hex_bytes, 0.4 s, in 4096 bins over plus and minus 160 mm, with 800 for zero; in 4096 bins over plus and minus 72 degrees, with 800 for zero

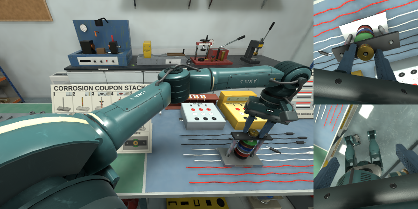R 292 45 55, 0 100 0, 72 0 -69, 110. L 344 331 319, -2 100 0, -87 -1 50, 37. Base. Head 44 34. Camera 494, 0 56 83, 100 0 0

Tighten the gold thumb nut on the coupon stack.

8008008008008008000007FF80180080580A30DAAB800800800800800
